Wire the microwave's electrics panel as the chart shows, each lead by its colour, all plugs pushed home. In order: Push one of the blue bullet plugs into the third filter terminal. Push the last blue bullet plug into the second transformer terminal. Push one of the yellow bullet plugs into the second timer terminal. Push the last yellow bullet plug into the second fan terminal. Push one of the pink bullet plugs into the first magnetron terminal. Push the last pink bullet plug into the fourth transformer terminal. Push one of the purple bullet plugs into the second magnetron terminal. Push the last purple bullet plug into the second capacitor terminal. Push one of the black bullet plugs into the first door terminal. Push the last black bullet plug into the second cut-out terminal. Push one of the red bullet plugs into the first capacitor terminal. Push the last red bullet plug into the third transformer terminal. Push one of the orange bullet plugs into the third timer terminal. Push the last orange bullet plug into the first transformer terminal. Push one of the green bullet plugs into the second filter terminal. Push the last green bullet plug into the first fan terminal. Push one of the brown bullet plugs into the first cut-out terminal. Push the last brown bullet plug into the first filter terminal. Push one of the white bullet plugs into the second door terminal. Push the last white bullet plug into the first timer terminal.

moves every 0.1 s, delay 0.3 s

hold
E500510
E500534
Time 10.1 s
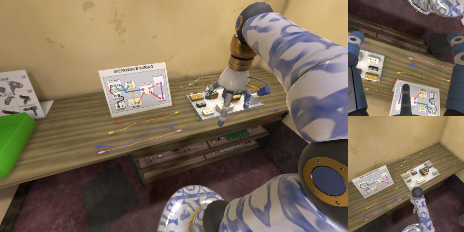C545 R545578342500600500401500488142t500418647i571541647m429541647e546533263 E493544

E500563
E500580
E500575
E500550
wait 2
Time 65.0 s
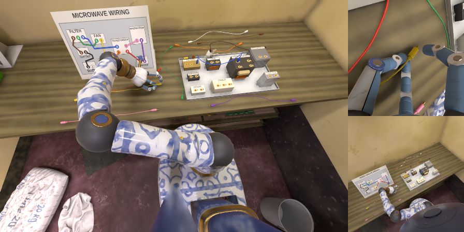C566 R474646363560578520564469430021t500493647i535520646m493503647e456577274 E493566

hold
Rt500494500
hold
hold
Rt500502501i497498500m504497499
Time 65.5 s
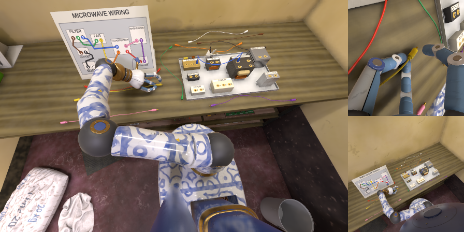C566 R473646363567571522561465429022t500492646i535520646m493505647e453583273 E493566

Ri496498501m505497500
hold
R501500500t500504500i496498500m505496499
Ri495497500
Rt500505500i495497500
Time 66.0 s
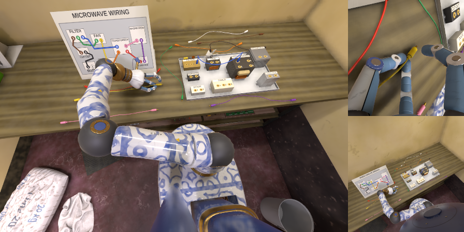C566 R473646363567571522561465429019t500492646i533519646m495504647e453583273 E493566

Rt500506500i495497500m503497498
Rt500501500i495497500
Rt500500499i495497500
Ri495497500
Ri495497500
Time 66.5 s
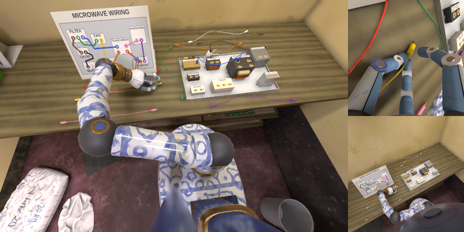C566 R473646363567571522561465429012t500495648i526515647m496505649e453583273 E493566

Ri495497500
Ri495497500
Ri495497500
Ri495497500
Ri495497500
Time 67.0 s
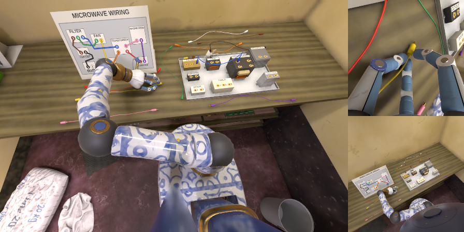C566 R473646363567571522561464429007t500494647i519511647m496505649e453583273 E493566

Ri495497500
Ri494497499
Rt500505498i494496497m508494495
Rt500508496i491495495m511492493
hold
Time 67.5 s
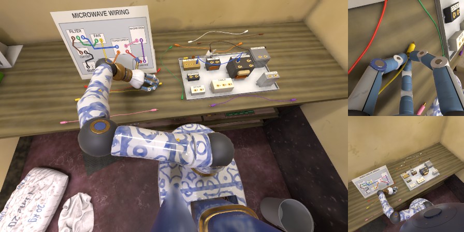C566 R473646363567571522561464429002t500494647i513508648m495504649e453583273 E493566

hold
R501490500498499502500
R502478500496498504500
R511464500492498507500
R522457500488497509500
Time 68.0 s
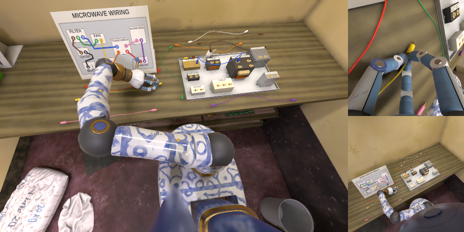C566 R473646363567571522561464429002t500494647i512507647m496504649e453583273 E493566

R540461499485495513500
R554472497483494515500
R562480497482493516500
R563482497483493516500
R564483497484493516500
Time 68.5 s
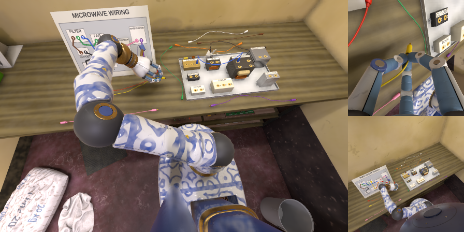C566 R483629362555582512570463439000t500495647i510506646m496504649e464562276 E493566

R564483497484492517500
R563483498485492517500
R563483497486492516500
R563484497487492516500
R564485497488492516500
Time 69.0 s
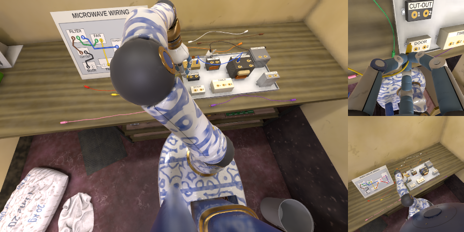C566 R515621360527596490587471460000t500495647i510506646m496504649e491539288 E493566

R564486497489492516500
R562490497489491516500
R550508498492491514500
R536526498495492511500
R519531498497494507500
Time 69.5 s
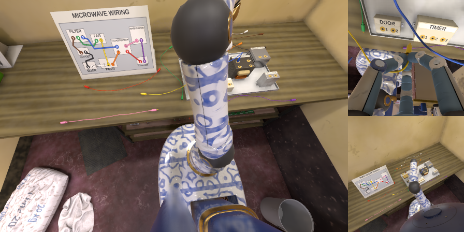C566 R547612358501595470597492478000t500495647i510506646m496504649e512536305 E493566

R507526499499496503500
R500514500501498500500
R499505500
hold
hold
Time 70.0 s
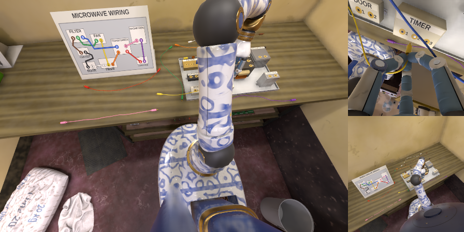C566 R563622356489591460599508491000t500495647i510506646m496504649e521543320 E493566

R499502501502499496500e491500498
R498505502503498492500
R497505502503499492500
R499504501502499494500
R501504499
